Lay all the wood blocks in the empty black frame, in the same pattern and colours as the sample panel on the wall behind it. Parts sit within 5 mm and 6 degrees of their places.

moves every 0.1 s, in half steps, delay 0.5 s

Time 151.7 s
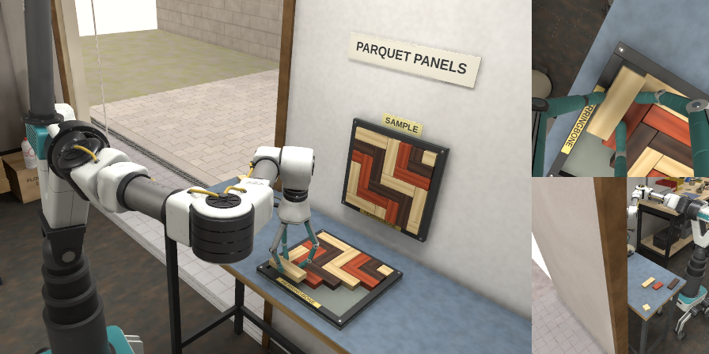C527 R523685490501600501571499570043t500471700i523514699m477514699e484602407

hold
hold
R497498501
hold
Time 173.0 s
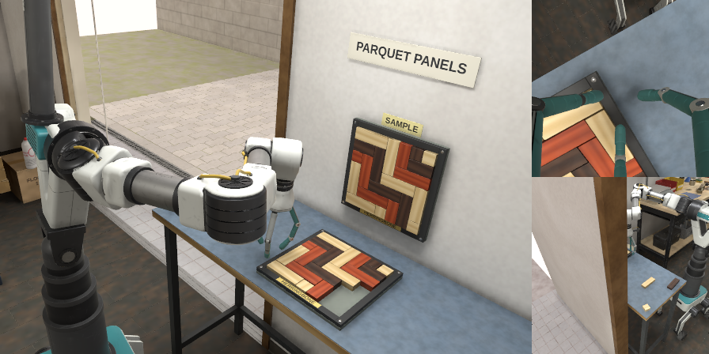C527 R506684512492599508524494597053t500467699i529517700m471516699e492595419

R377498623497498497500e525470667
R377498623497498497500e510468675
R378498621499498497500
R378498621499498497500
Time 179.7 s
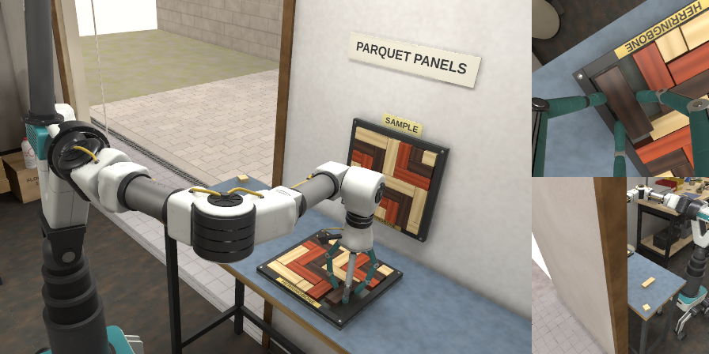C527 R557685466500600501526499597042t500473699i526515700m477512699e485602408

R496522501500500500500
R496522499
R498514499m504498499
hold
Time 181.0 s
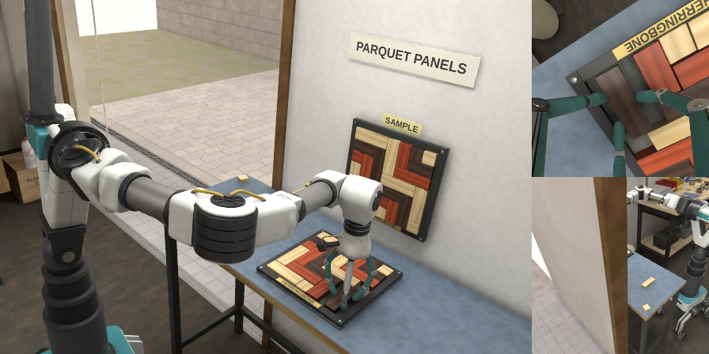C527 R557691466500600500526500596042t500473699i526515700m477512699e485603408

R497490501526500525500t500495500i503502500m495504500
R489488509524500522500t500495500i502501500
R482490517517500514500m497503500
R479492521508500507500
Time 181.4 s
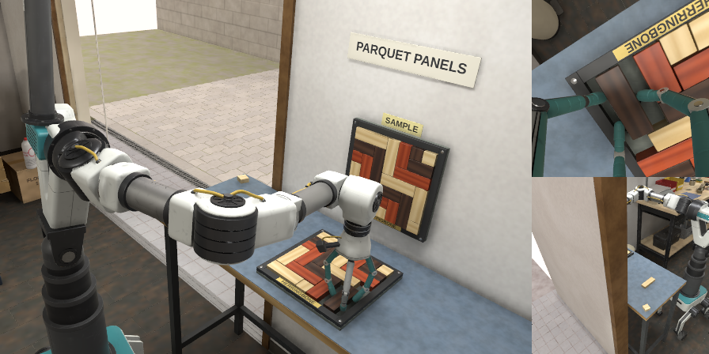C527 R557691466498600501526499596046t500471699i528516700m475512699e486603409

R480496517
R486494512
R489482507497500497500
R492468506494500494500
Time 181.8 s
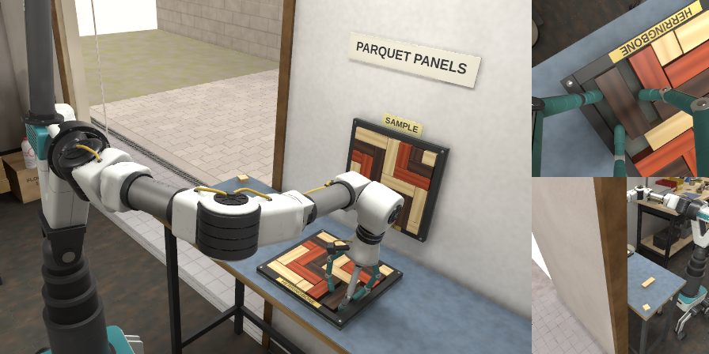C527 R555690468485598515527490596056t500465699i531517700m470516699e487603410

R484464518494500494500
R471468539495500494500
R449480574495500494500
R427488605495500496500e514490517
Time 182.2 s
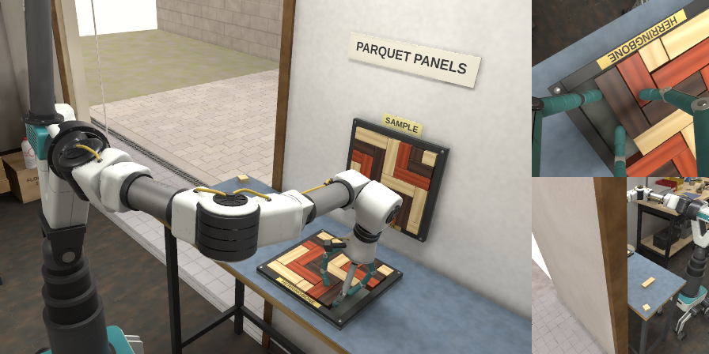C527 R553689470485598516527489596057t500465699i531517700m470517699e486603410

R412494625495500496500e521484528
R407496634495500496500e527478540
R407498636497500497500e533478548
R407498636497500497500e537476562
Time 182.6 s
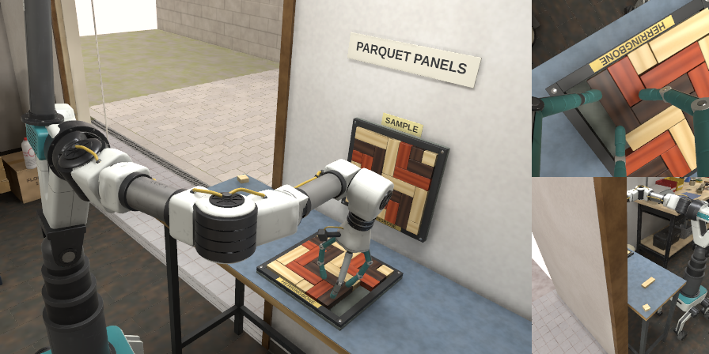C527 R549685475488599512527491596057t500465699i531517700m470517699e486602409

R405498636497500497500e538474573
R405496636497500495500e541472582
R405496636497500495500e540470592
R407496636497500495500e539472602
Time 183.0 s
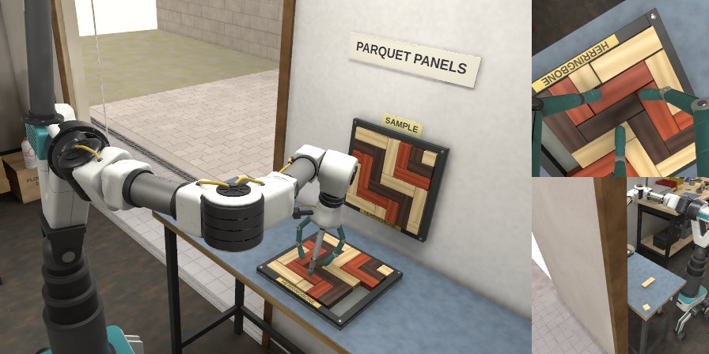C527 R535684497491599509527494596057t500465699i531517700m470517699e490599415

R407498636497500497500e537472616
R407498634497500497500e532474623
R405498634497500497500e525474632
R405498634497500497500e516474641
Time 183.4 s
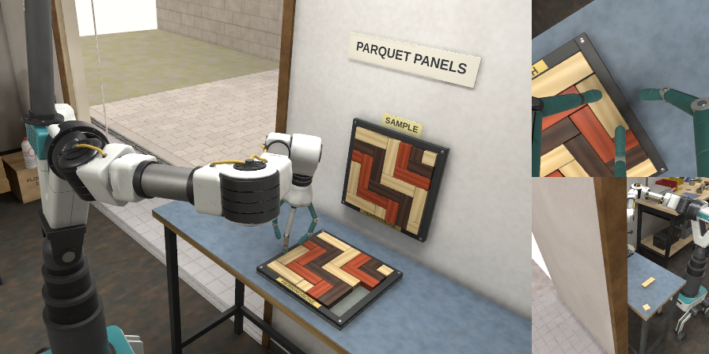C527 R520684519494600506527495596057t500465699i531517700m470517699e497593429

R405496636497500497500
R407500634497500497500
R412504625497500495500
R423508612e487500626
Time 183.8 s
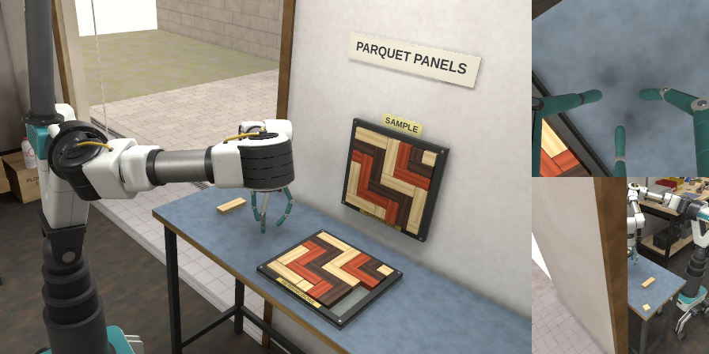C527 R507684539496600504527497596057t500465699i531517700m470517699e501589445

R439514586499500496500e485502600
R459516558499500497500
R475508532
hold
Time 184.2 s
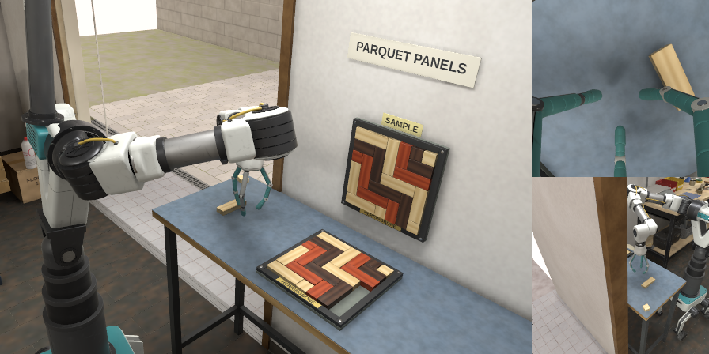C527 R492684562498600501527499596057t500465699i531517700m470517699e503585470

hold
hold
R498498499
hold
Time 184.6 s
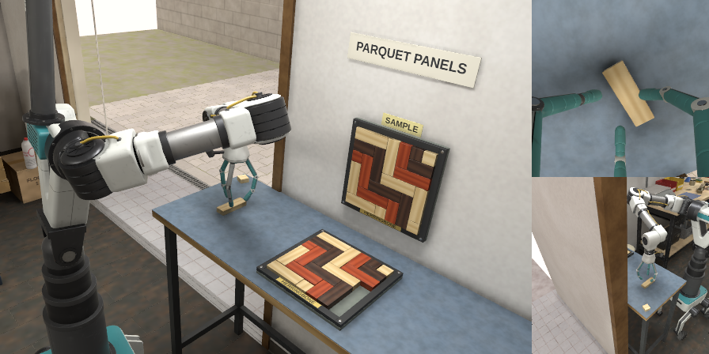C527 R482687576500600500527500596057t500465699i531517700m470517699e501585491

hold
hold
R498500499
hold
hold
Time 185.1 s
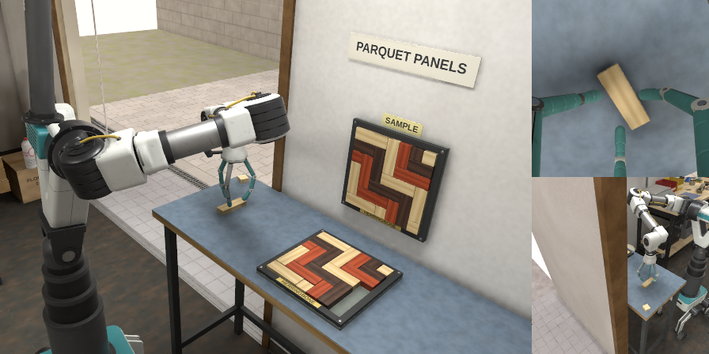C527 R481687576500600500527500596057t500465699i531517700m470517699e501585491

hold
R497514501i498499499m501500500
R496528499500498500500i499500499
R496534499
R498528499i501500500
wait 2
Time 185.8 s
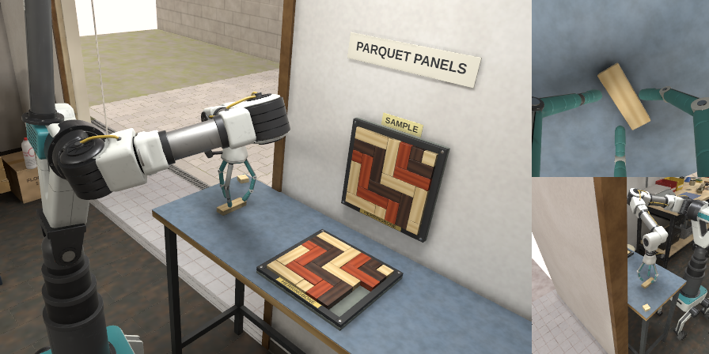C527 R482688576500600500527500596057t500465699i531517700m470517699e501585491

hold
hold
Rt500502500i498499500m502499500
Rt500504500i496498500m504498500
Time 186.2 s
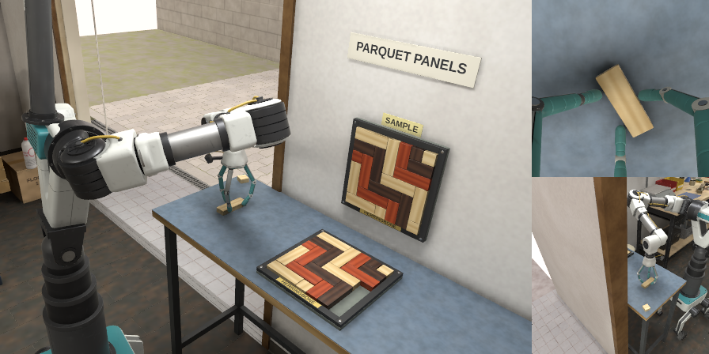C527 R481693576500600500526500597056t500465699i530517699m471517699e501589492

Rt500504500
Rt500504500i496498500m504498500
Rt500504500i496498500m503498500
Rt500501500i499500500m501499500
Rt500504499i494497499m505497499
Rt500503499
